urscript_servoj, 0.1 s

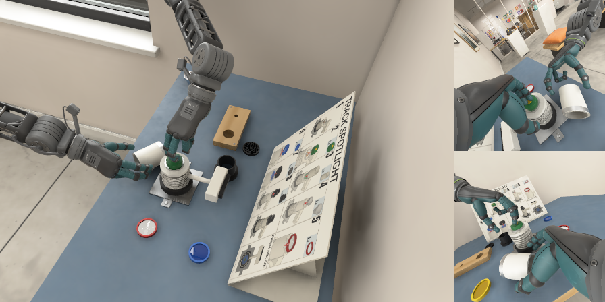R joints -23 28 -22 101 19 -6 64, 404 -139 48, 30 77 -57, 93 -36 1, 80, tips 15 -1 124, 24 94 125, 6 95 125, -10 40 66. L joints 36 3 -47 67 58 -65 -52, 510 -90 114, -3 -5 -100, -7 100 -5, 47, tips 15 -16 125, 23 -79 125, 7 -76 125, -10 -40 66. Torso joints 503. Base. Camera 893 -536 788, -32 56 -76, 84 54 4
servoj([-0.3964, 0.4897, -0.3777, 1.7635, 0.3257, -0.0990, 1.1233]) # right
rq_move(42) # right
set_thumb([0.015, -0.001, 0.124]) # right
set_index([0.024, 0.094, 0.125]) # right
set_middle([0.006, 0.095, 0.125]) # right
set_ring([-0.010, 0.040, 0.066]) # right
servoj([0.6229, 0.0498, -0.8199, 1.1635, 1.0186, -1.1419, -0.9028]) # left
rq_move(131) # left
set_thumb([0.015, -0.016, 0.125]) # left
set_index([0.023, -0.079, 0.125]) # left
set_middle([0.007, -0.076, 0.125]) # left
set_ring([-0.010, -0.040, 0.066]) # left
set_torso([0.503])
set_base([0.000, 0.000, 0.0000])

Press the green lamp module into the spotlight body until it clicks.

servoj([-0.3698, 0.4543, -0.3967, 1.7126, 0.3132, -0.0854, 1.1104]) # right
rq_move(41) # right
set_ring([-0.009, 0.040, 0.066]) # right
servoj([0.6237, 0.0449, -0.8285, 1.1430, 1.0066, -1.1408, -0.8992]) # left
rq_move(118) # left
set_index([0.023, -0.080, 0.126]) # left
set_middle([0.006, -0.086, 0.128]) # left
